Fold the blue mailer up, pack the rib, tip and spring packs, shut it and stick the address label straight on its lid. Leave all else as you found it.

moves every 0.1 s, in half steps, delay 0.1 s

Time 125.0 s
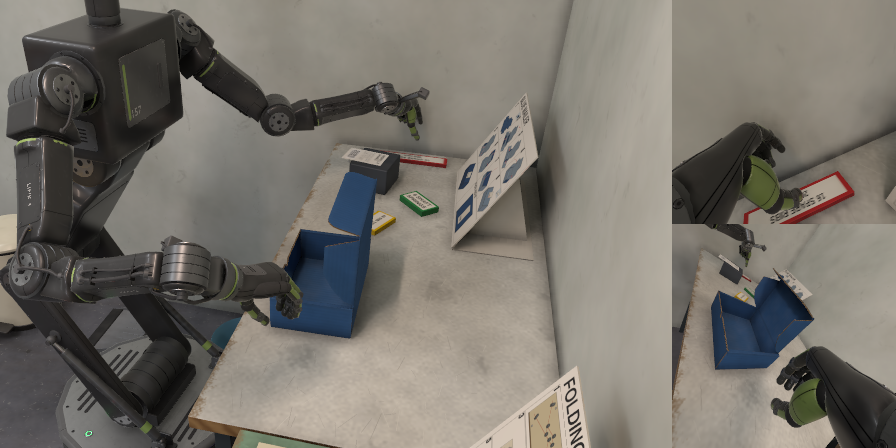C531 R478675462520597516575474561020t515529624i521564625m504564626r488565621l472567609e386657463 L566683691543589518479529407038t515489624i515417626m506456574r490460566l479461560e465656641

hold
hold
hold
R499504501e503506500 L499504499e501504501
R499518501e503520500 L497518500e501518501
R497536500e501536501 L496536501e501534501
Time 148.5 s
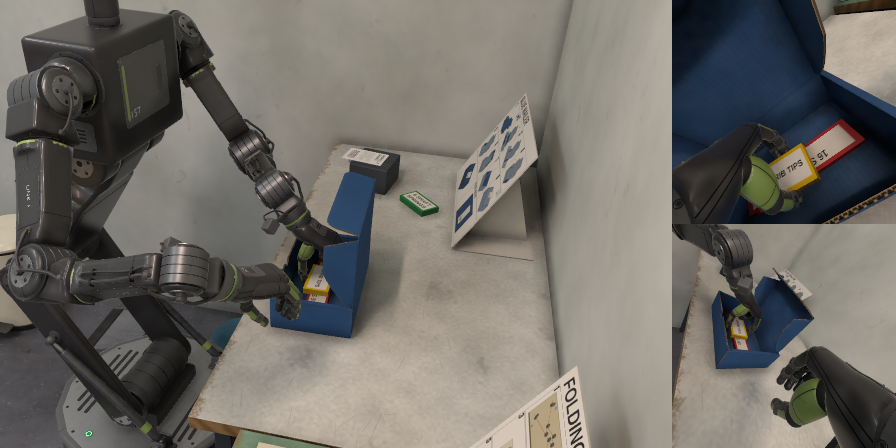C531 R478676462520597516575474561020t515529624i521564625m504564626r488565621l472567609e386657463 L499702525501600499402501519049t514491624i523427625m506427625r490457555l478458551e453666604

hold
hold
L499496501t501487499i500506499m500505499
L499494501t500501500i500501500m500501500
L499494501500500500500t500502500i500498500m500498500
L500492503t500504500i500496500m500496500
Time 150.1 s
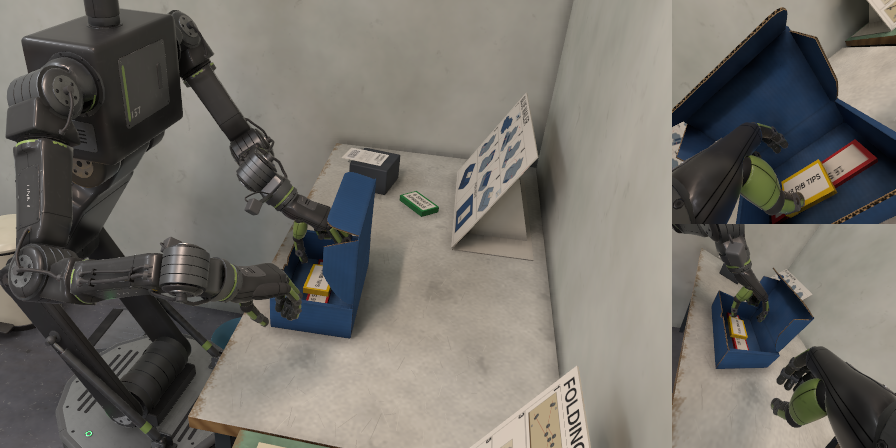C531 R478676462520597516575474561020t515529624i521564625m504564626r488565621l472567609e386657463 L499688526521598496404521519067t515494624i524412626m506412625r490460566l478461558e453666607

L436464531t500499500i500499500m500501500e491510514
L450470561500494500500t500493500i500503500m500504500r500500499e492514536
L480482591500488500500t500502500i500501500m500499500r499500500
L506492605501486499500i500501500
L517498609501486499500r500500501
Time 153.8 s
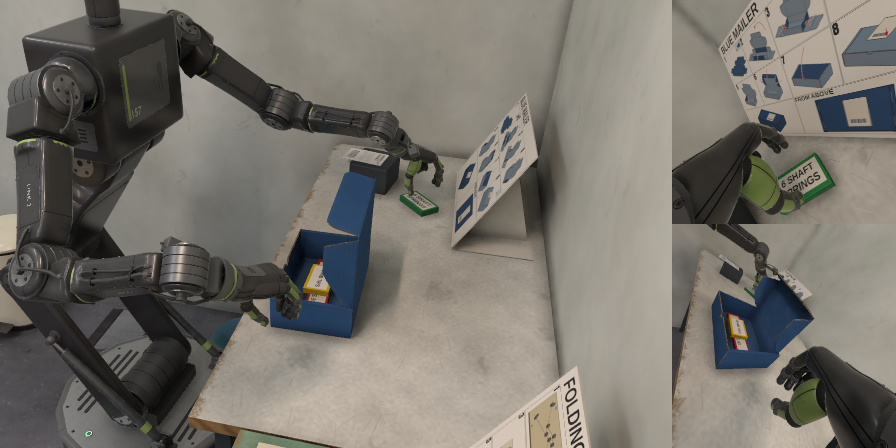C531 R478676462520597516575474561020t515529624i521564625m504564626r488565621l472567609e386657463 L563696620510599506414512451064t515493624i524414626m506413625r490460566l478461559e468652642

L500552503491500516500
L499542501494500508500
L499530501
L497518503
hold
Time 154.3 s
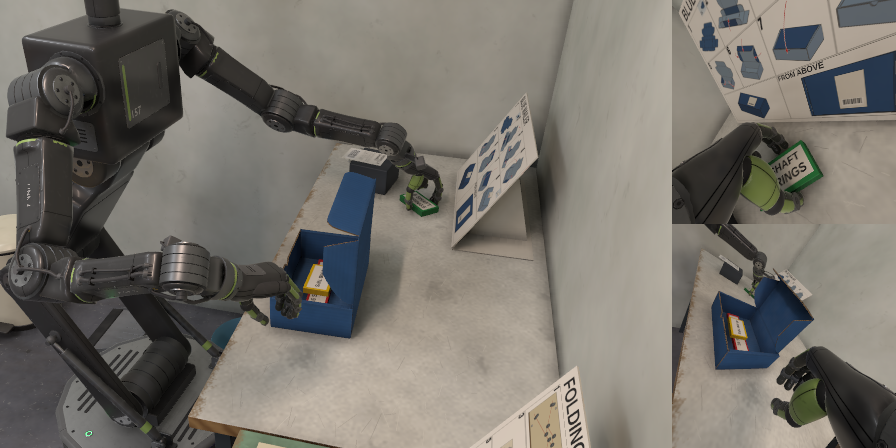C531 R478675462520597516575474561020t515529624i521564625m504564626r488565621l472567609e386657463 L563706621501600500413500451065t515494624i524414626m506414625r490460566l478461559e470651637

hold
hold
Lt500493500i500505500m500506501
Lt500487500i500511500m500512501
hold
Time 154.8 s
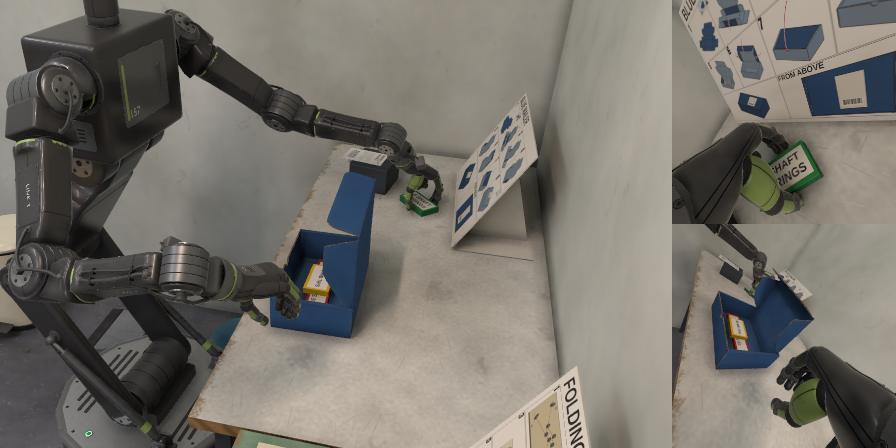C531 R478675462520597516575474561020t515529624i521564625m504564626r488565621l472567609e386657463 L563706621501600500413501451063t515493624i524416626m506414625r490460566l478461559e470651637

Lt500488500i500511500m500512500
Lt501496500i500502500m500499500
Lt502487499i499505499m500502499r500500498l501500498
Lt502479497i499509498m500505498r500500497
Lt502477497i499511498m500507498l501500497
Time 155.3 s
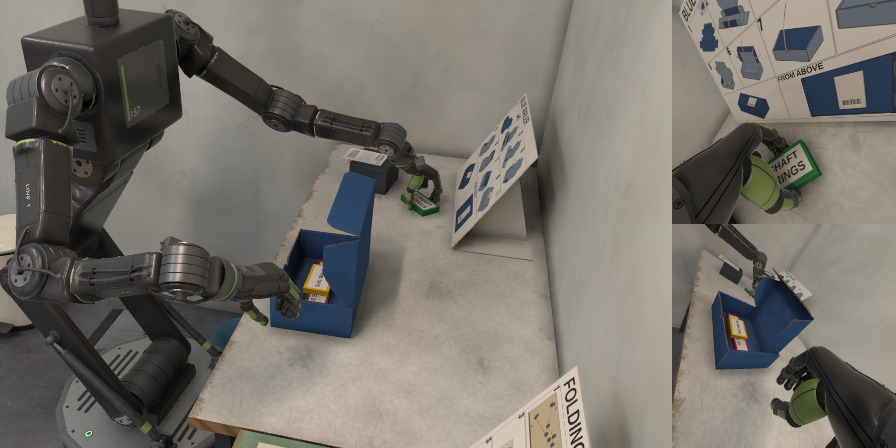C531 R478675462520597516575474561020t515529624i521564625m504564626r488565621l472567609e386657463 L563706620501600499413500451052t514489624i524422626m506421625r490460565l479461558e470651637

Lt503476497i499513498m500509499r500500497
R500498503 Li499514498m500509499r500500497l501500498
Lr500500497l500500498
hold
Lt503475496r500500497l500500498
hold
Lr500499497l500499498
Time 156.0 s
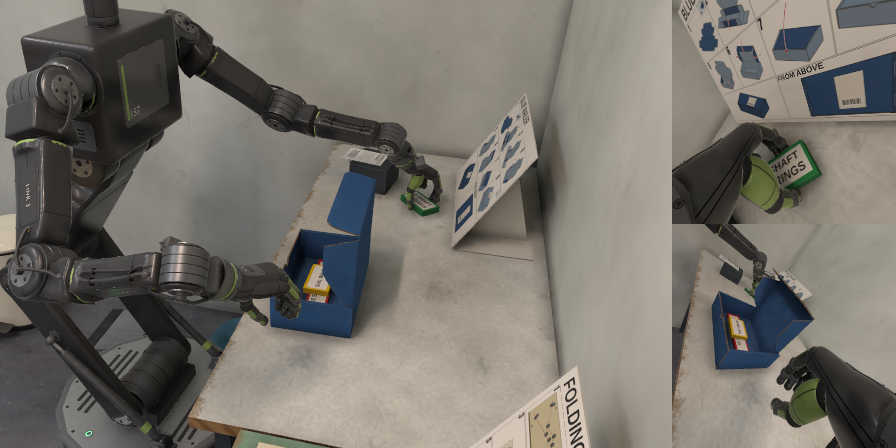C531 R478675462520597516575474561020t515529624i521564625m504564626r488565621l472567609e386657463 L563706620501600499413500451051t514489624i524423626m506423625r490460560l479461554e470651637

hold
hold
Lr499499499l500499499
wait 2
L493482504504498496500r500499499l500499499
L493450504508498488500
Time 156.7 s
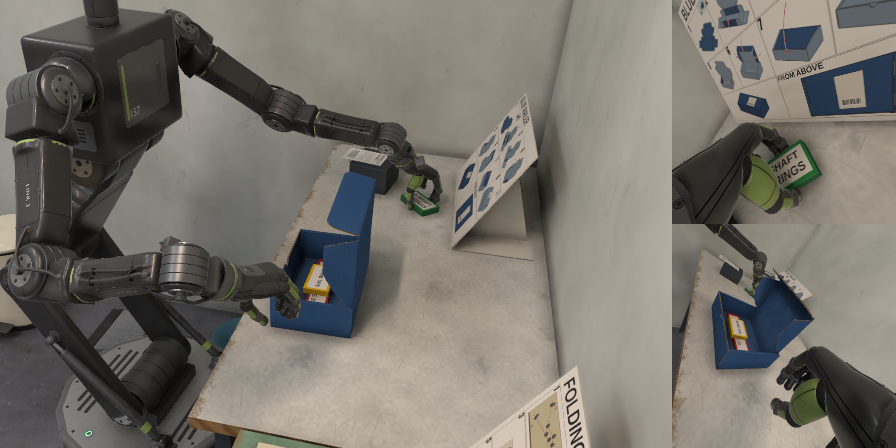C531 R478676462520597516575474561020t515529624i521564625m504564626r488565621l472567609e386657463 L563706620501600499413500451050t515488624i524423626m507423625r490459557l478459552e470651637

L496416501512500478500e490502536
L487406498516502473500e489500539
L467412484516504473500
L448428469513508475500
L430460452508514485500
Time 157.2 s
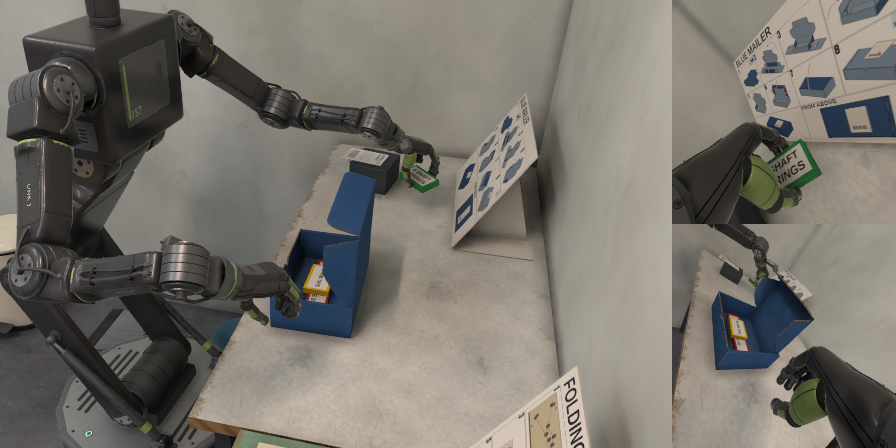C531 R478675462520597516575474561020t515529624i521564625m504564626r488565621l472567609e386657463 L559685618522597511415525454050t515488624i524423626m507422625r490458556l478458551e466653646

L418484445503518495500
L411496440501520501500
L408500440500520503500e475520511
L407500438500518503500e477518507
L408500440500518503500
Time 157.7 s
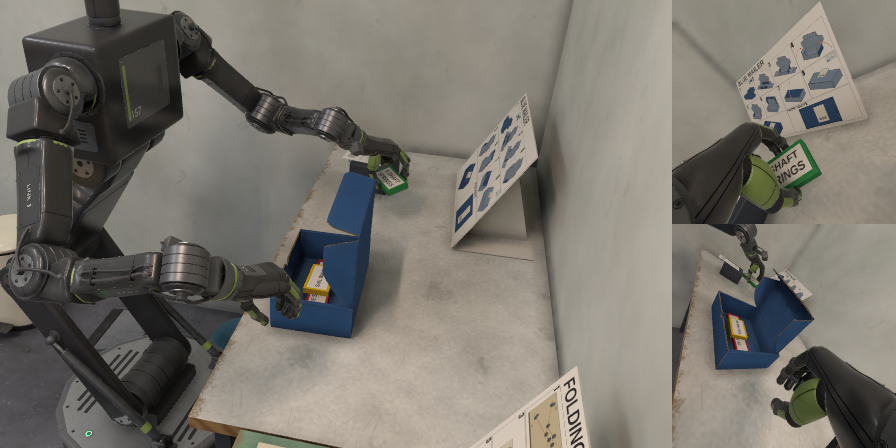C531 R478676462520597516575474561020t515529624i521564625m504564626r488565621l472567609e386657463 L537682603528596509410529469050t515488624i524423626m507423625r490458556l478458551e457659651

L410500439499520501500t504476496r500499500
L410500439499520501500
L408498437501520501500
R499498501 L411498440501518501500e485518481
L410500439499518501500e487518477
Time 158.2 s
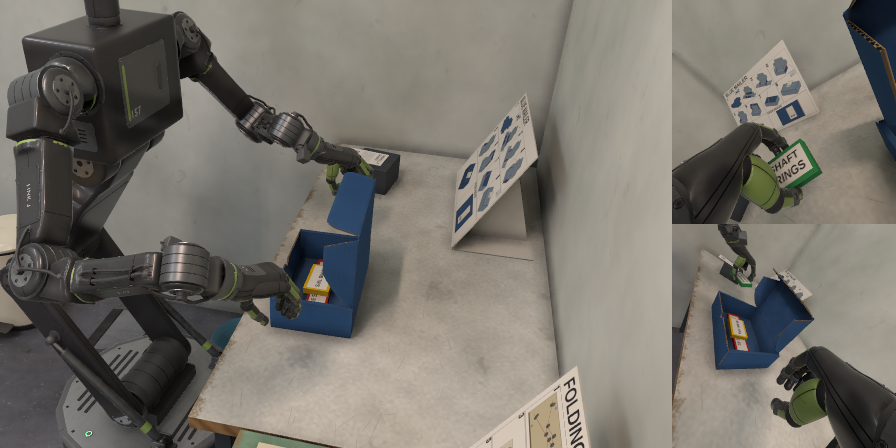C531 R478676462520597516575474561020t515529624i521564625m504564626r488565621l472567609e386657463 L513682586529596505405529486050t516488624i524423626m507423625r490457556l478458551e451665650

L416500436499518501500
L429500424501518501500
L445500412501518501500
L461500403499516501500e505510425
L473500398499516501500e510504421
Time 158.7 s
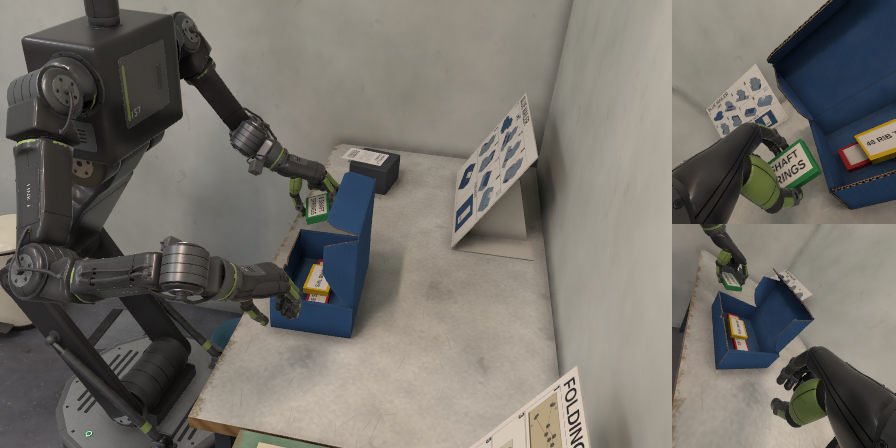C531 R478676462520597516575474561020t515529624i521564625m504564626r488565621l472567609e386657463 L495682564528596500404528502050t516488624i524423626m507423625r490457556l478458551e448670638

L477500397500516500500e509500417
L479500395500516500500e504498415
L481500396499514501500t501476496e503492417
L490506402498512504500
L518520424500510508500
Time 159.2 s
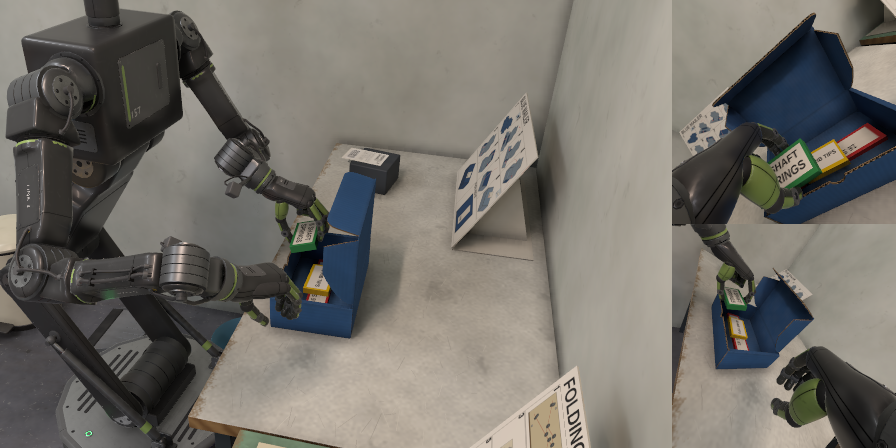C531 R478676462520597516575474561020t515529624i521564625m504564626r488565621l472567609e386657463 L490683536527596496405527514050t516488624i524423626m507423625r490457556l478458551e450670616

L546534453502506514500
L555548477502504520500
L543554491502502523500
L524550500503500521500
L508536503501500516500
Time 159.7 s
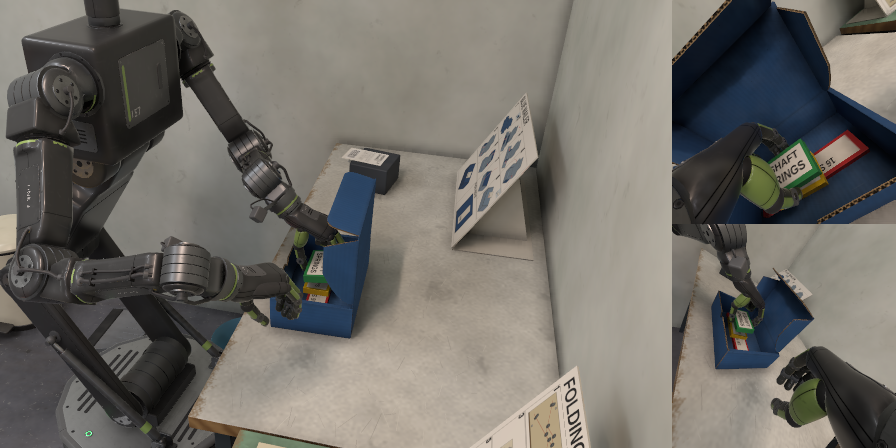C531 R478676462520597516575474561020t515529624i521564625m504564626r488565621l472567609e386657463 L499695526511599498402511519050t515488624i524423626m507423625r490457556l478458551e452667605

L501518504500500508500
hold
L500500503
hold
Lt501482498i498510499m500506499
L500498503t500494500i499503500m500502500
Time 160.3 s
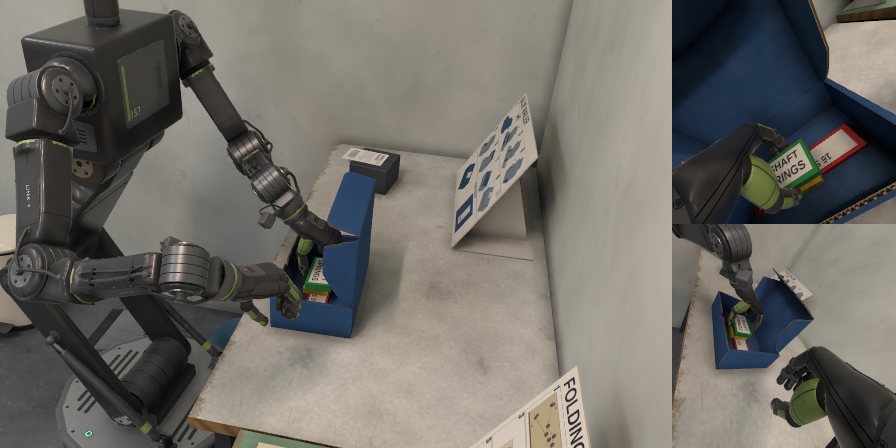C531 R478676462520597516575474561020t515529624i521564625m504564626r488565621l472567609e386657463 L499699526505600498402505519050t515488624i524423626m507423625r490457556l478458551e452666604

L500496503t500501500i500499500m500499500
Lt500503500i501497500m500497500
L498494504500500497500t500505500i501495500m500495500
L497482503499500493500t500507500i500490500m500491500r500502503l500502503
L497468503496500487500t500504500i499493500m500493500r500503504l500501503e507496505
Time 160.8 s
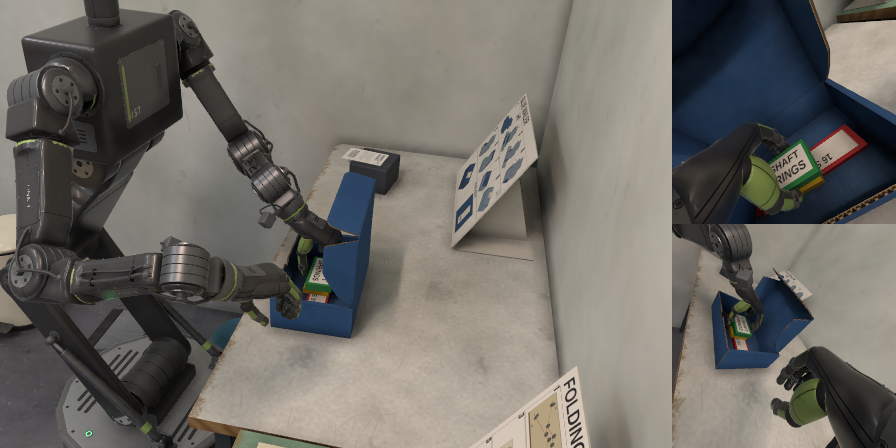C531 R478676462520597516575474561020t515529624i521564625m504564626r488565621l472567609e386657463 L500698526506600499402506519057t515491624i525419626m507419626r490457556l478458551e452666604

L496452504495500480500t500501500i499497500m500496500r500502506l501502505e510496508
L496446504496500477500t500498500l501501502
L496464501r500500503l501502504
L497486503499498496500r500500502
Lr500500502
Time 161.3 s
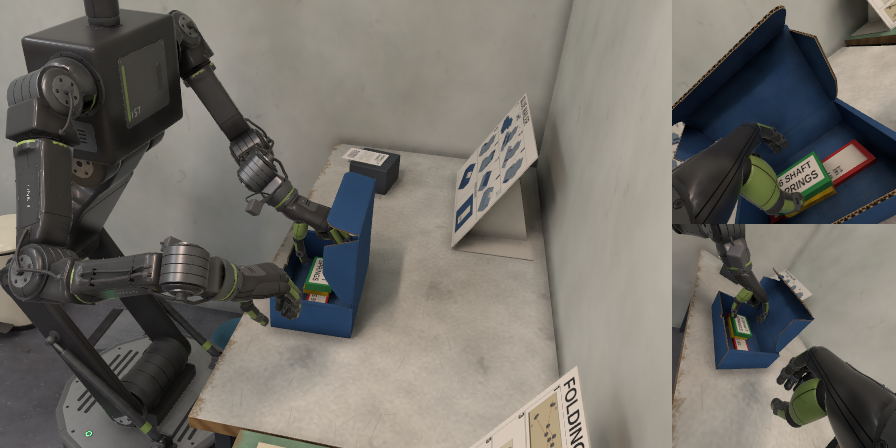C531 R478676462520597516575474561020t515529624i521564625m504564626r488565621l472567609e386657463 L499688526520598496404521519066t515494624i524413626m507413626r490460562l479461556e453666606

L500498503500500500500r500500502l500500502
R498498504501498499500 L496492504500502497500t500497500i500502500m500503500r500500502
R498504515508498490500 L477462510498508489500
R496510528514496482500 L455430516495512480500
R495514537518496478500 L451410517494512478500t500497500i500499499m500502499e510496518
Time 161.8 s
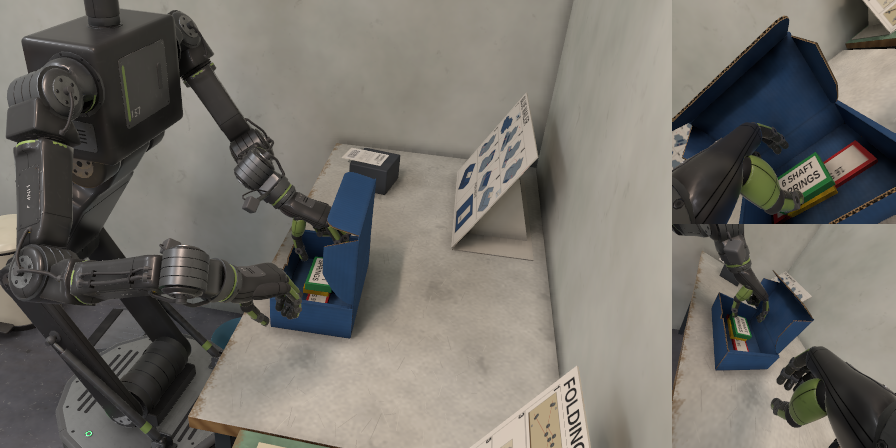C531 R478676463522596519574471561020t515529624i521564625m504564626r488565621l472567609e385658464 L498685526524597495405525520062t515492624i524414626m507415626r490460566l478461559e453666608

R495514534520496477500 L460404512495512480500t500490500i500503500m500505499r500500498l500499498e520488504
R497516532518496478500 L479400503497508484500t500497500i500500499m500501500r500500501l501500500e522478483
R498518534518496478500 L490398495498502491500t500502500i500501500m500498500r500500501e523470463
R500516533518496478500 L495396491497500494500t500506500e527462452
R498518534519496480500 L499400490499500496500t500504500l500500501e539448454
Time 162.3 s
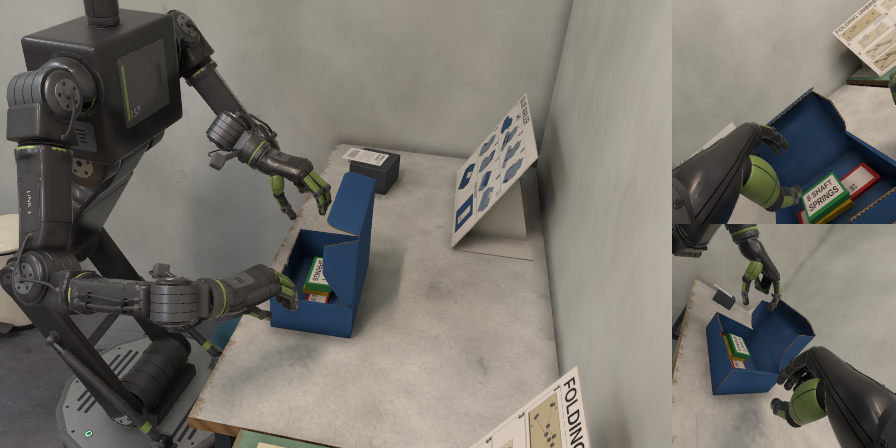C531 R478680473540584536563446556020t515529624i521564625m504564626r488565621l472567609e381667473 L490659527538592488412540526055t515487625i524416625m507417625r490460566l479461559e458662606

R497518538519496480500 L515406487e560422465
R498522540518494478500 L536412481e564410472
R502526538512496484500 L564434475501500504500e556412485
R502528536508498490500 L582454472502502509500e539428486
R504528531 L592468471504502513500e530434489
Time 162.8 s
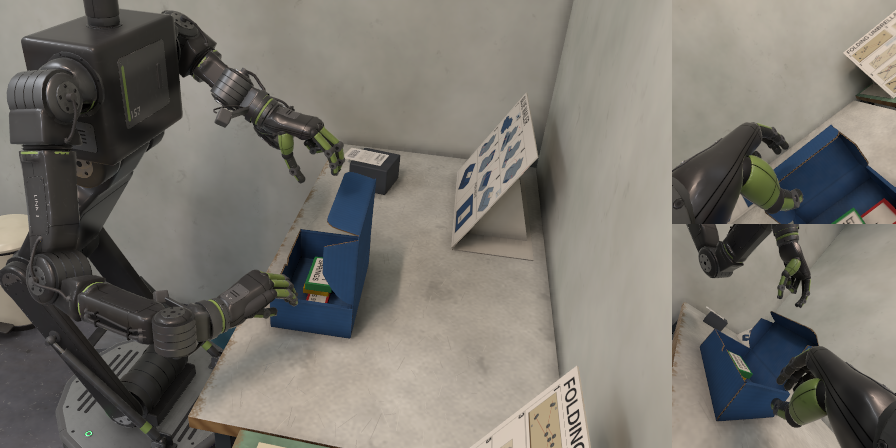C531 R479686483552568551549427548020t515529624i521564625m504564626r488565621l472567609e381674484 L498637522539591488413541526060t515490625i524416625m507415625r490460566l479461560e471643598

R503528527 L591482469503500516500e528434489
R500526518 L581510476506500522500e523440493
R498522507 L559540485508500527500e516452497
R500518503 L530556495508500530500e509470498
R500518503 L504558502506500527500e505486503
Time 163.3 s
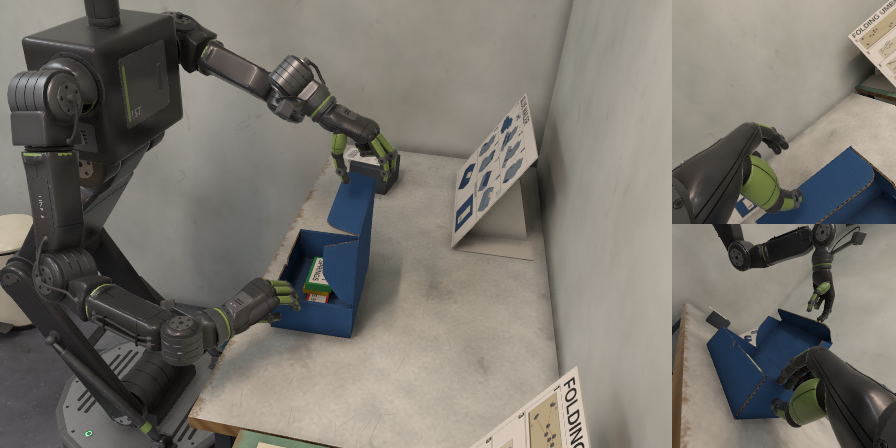C531 R479693488553567552547425547020t515529624i521566626m504564626r488565621l472567609e381676488 L519637515522597494407522528060t515490625i524416625m507415625r490460566l479461560e478626595

R500516503i500496499 L477550507503502516500e505500512
Ri500493499 L461536511501500507500e502514517
Ri499490498 L453530513
Ri499489498 L451532512
Ri499488498 L454532512
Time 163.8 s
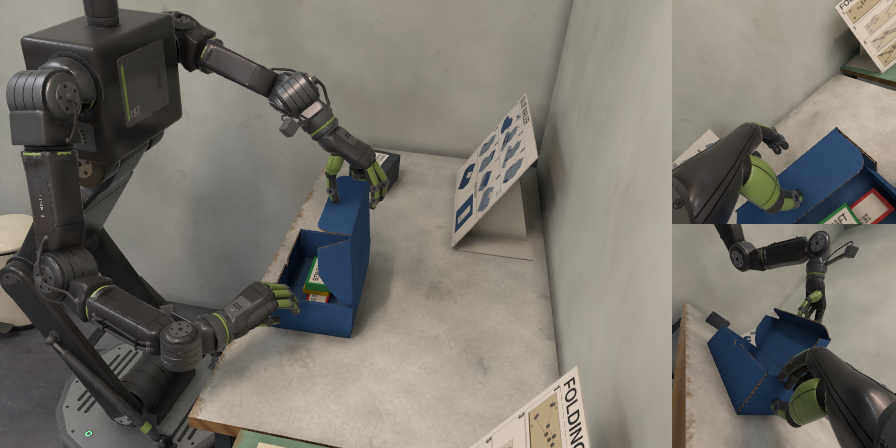C531 R479694488554565553546424546023t515529625i521571626m504564626r488565621l472567609e382676488 L512649517508600497405509528060t515490625i524416625m507415625r490460566l479461560e479627598

Ri499487497 L456534510
Ri499486497 L458538511
Ri500485497 L463542509
Ri500484496 L467548508t500501500
Ri500484496 L470550508i500502500
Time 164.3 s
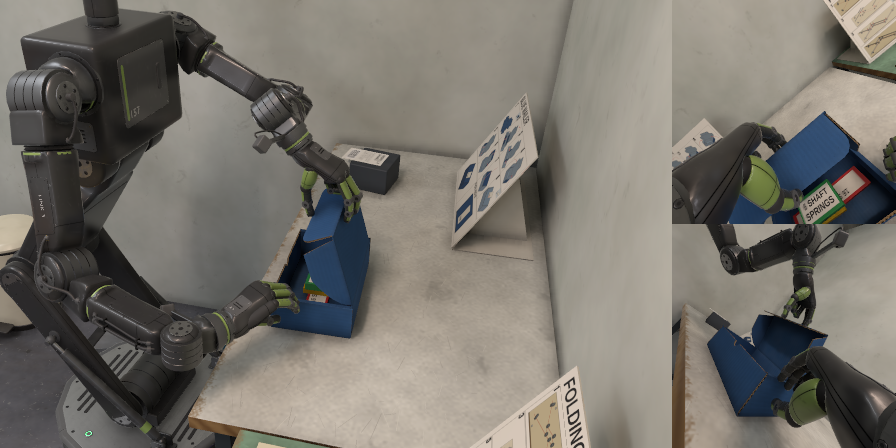C531 R479694488554565553546424546023t515529625i521569626m504564626r488565621l472567609e382676488 L501658519508600497405509528061t515490625i524414625m507415625r490460566l479461560e476636601

Ri499483496 L476554506
Ri499482495 L483556505e489524512
L493562504t500495500m500502500r500500501l500500499
Ri499481494 L501564504499500499500t500491500i500502500m500504500r500499500l500499498
L500562503496500490500t500490500r500499498
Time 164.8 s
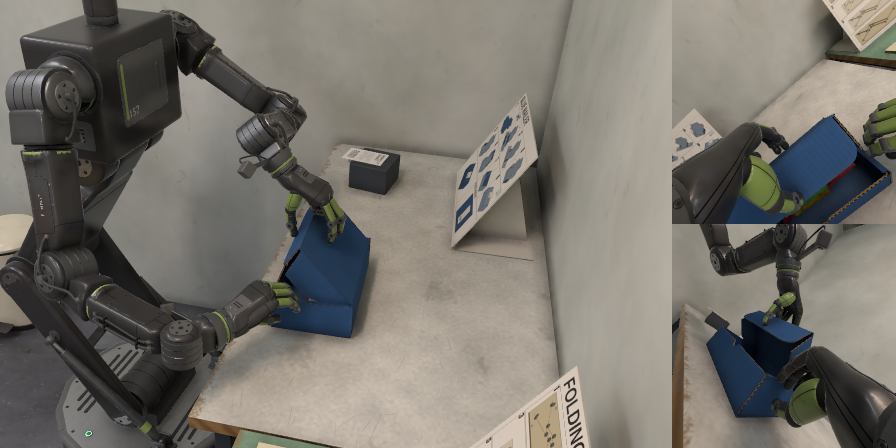C531 R479694488555565553546424546022t515529625i521568626m504564626r488565621l472567609e382676488 L495672520509600497405509529063t515494624i524416625m507415625r490460565l479461560e473643603

Ri499480494 L491558505495500483500i500503500r500500497l501500498
Ri499480493 L477554507494500478500r500500497l500500498
L471550510493500477500r500500497l500500498
Ri499479493 L481532506l500500498
L491514502499500499500t500496500i499502500m499505500r500499498l501499498
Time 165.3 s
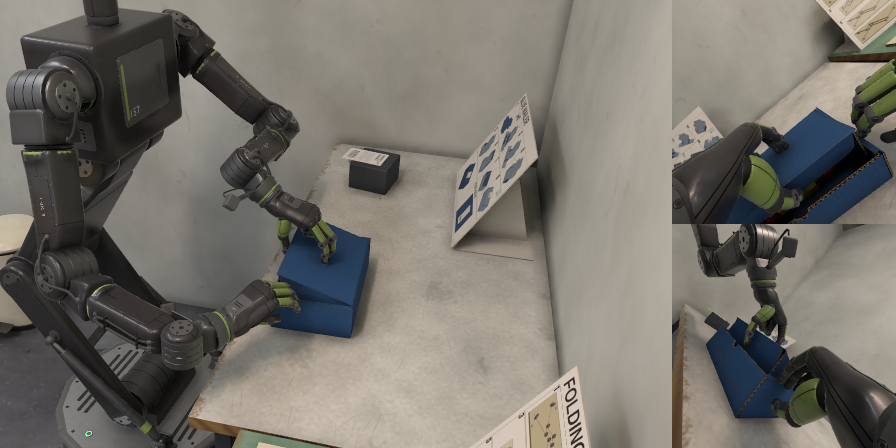C531 R479693488555565553546424546021t515529625i521567626m504564626r488565621l472567609e382676488 L491685521525596492408527528059t516489625i524416625m507414625r490459561l479461556e468652607

Ri500479493 Lt500497500m499505500l500499498
Ll500499499
Ri499478492 L499504501t500496499
L494502505504500510500t501500500i500499500m500503500r499500502l500500501
L488500508506500519500t500508500i500493500m500496500l500500502e506492497
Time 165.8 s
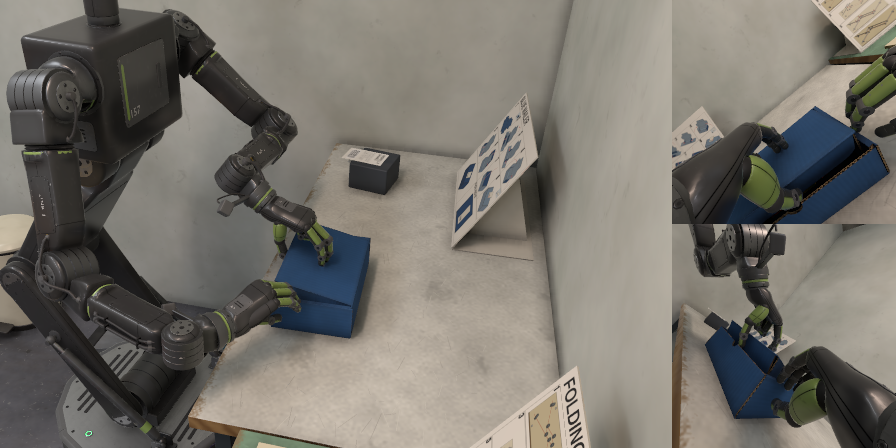C531 R480693488555565553546424546021t515529625i522566626m504564626r488565621l472567609e383676488 L491687521527596491408529527061t515489625i523415625m506412625r490459560l478459554e467653608

Ri500477492 L485498511507500523500t500513500i500490500m500493500l500502505
L484502509509500522500t499515500i500492500m500495500r500500502l501502503
L480514507t499513499i500495500r500500502l501501503
Ri498477491 L477524507500498503500t500504500i500497500r500500502
L476530506497500497500i500499500r500500502
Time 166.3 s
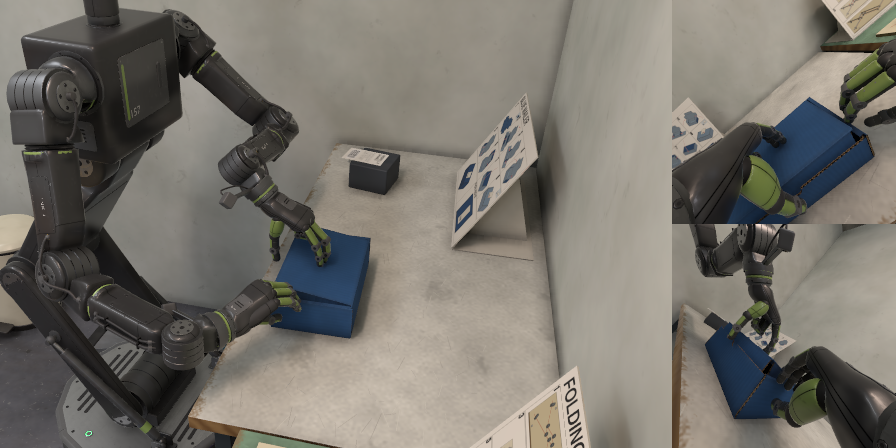C531 R480693488555565553546424546021t515529625i522566626m504564626r488565621l472567609e383676488 L486687523514599496405514528086t515502625i524403625m507400625r490459563l479461558e468652607

Ri498476491 L480528505497500494500t500499500i500501500m499504500r500500502
Ri500476491 L490518501i500502500m499505500
L496512501m500508501r500501501
Li500502500m500511501r500501501
R497514500i500476491 L499506501503500503500m500512501
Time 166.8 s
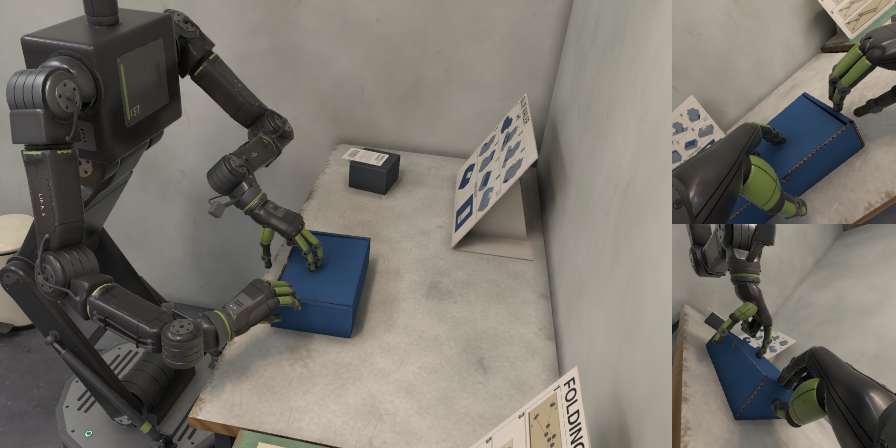C531 R480693489555565553546424546021t515529625i520565625m504564626r488565621l472567609e383676489 L483691523518598494406519528088t515503624i524402625m506397624r490459565l479461559e465656608

R496494501i499476491 L499486501500500500500m500513501
R496470501 L499464501500500497500m500514501
R494452503 L499444501497500494500m500506501e516480494
R497440503i501511505 L497444503496500493500m500498500
R496462504i501520508 L498464504m500494500
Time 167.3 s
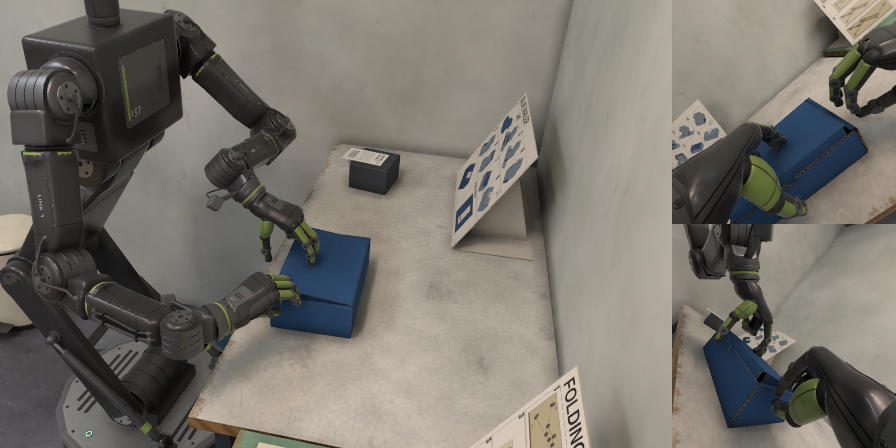C531 R479688488553567552548425547009t515529625i520542617m504564626r488565621l472567609e381675487 L483685523521598494406522528081t515503624i524404625m506410625r490460566l479461559e467654608

R498484504i501519507 Lm500494500
Ri500511503
Ri500504501
hold
Lt500501500i499498500m500506499
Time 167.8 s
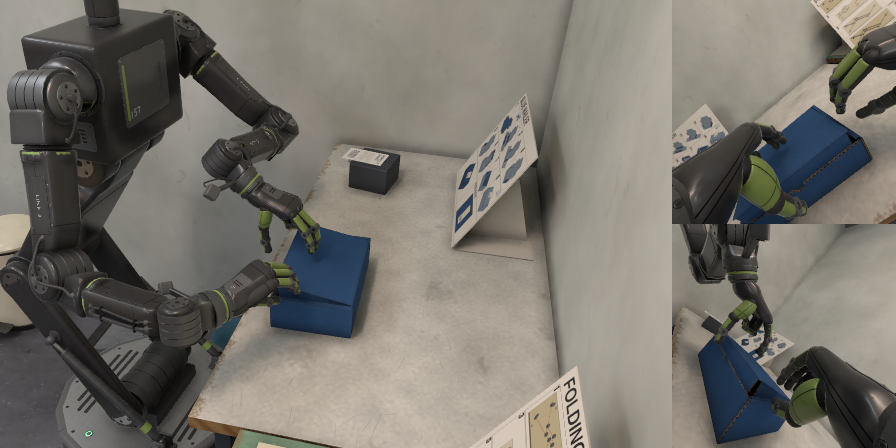C531 R479683488553567552548426547020t515529625i521564625m504564626r488565621l472567609e380675486 L483681523523597493407524527084t515503624i524404625m506404625r490460566l479461559e468652607

Lt500504500i496495500m499527492
Lt500507499i493492499m499543474
Lt500508499i493493499m500543455
hold
Lm501509476
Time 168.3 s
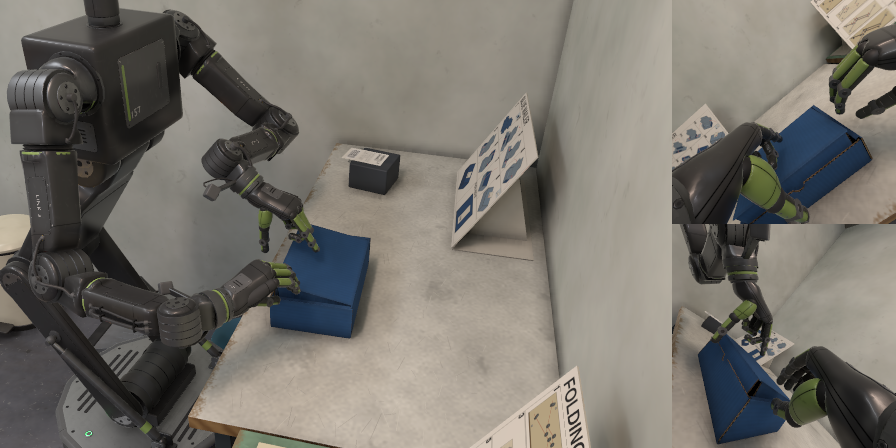C531 R479683489553567552548426547020t515529625i521564625m504564626r488565621l472567609e380675486 L483681523523597493407524527072t515511623i517395624m505452590r490460566l479461559e468652607

Lm501502493
Lm500501495
hold
R501496504497498503500t500493500i500507500m500507500r500507500l500507500 L501492516506506497500t500488501i499508501m500500498
R504492510490492509500 L504474550519524491500t500484501i499512501
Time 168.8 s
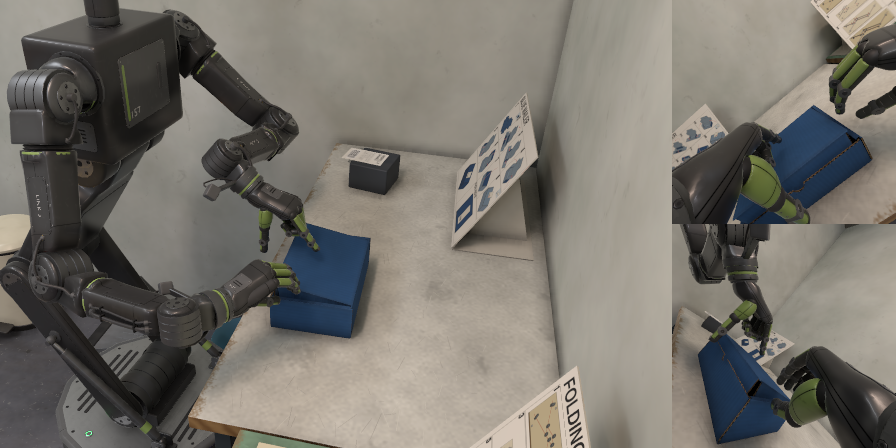C531 R479683489553567552548426547020t515529625i521564625m504564626r488565621l472567609e380675486 L483681524523597493407524528070t515512623i515396624m506457574r490460566l479461559e468652607

R505486517481488517500i500506500 L508458584532542485500t500486501i500511501e548454578
R506484522475486520500 L512454603538548482500t500488500i500506499e552440593
R506486522475486520500 L513456604541550482500t500487500i500507499e543434599
R506486519478486520500 L522462602542552484500t500487500i500509499e531430606
R508486517478486520500 L534472598543552482500t500489500i500510500e519426614
